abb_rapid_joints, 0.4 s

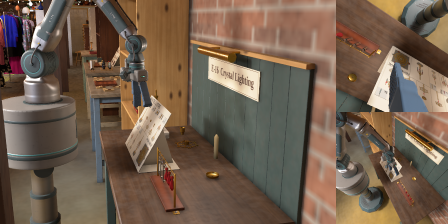R joints 42 22 121 1 37 -43, 368 -300 319, 1 0 -100, 0 100 0, 90. Torso joints 414. Base. Camera -264 -1781 681, 45 86 -24, 89 -46 0
MoveAbsJ [41.9,21.8,120.8,0.8,37.0,-42.7], vmax, fine, tool0;
g_MoveTo 90.0;
Set_torso [413.9];
Set_base [0.0,0.0,0.0];

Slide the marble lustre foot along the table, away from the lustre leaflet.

MoveAbsJ [30.5,16.7,130.9,7.2,26.2,-38.3], vmax, fine, tool0;
g_MoveTo 50.0;
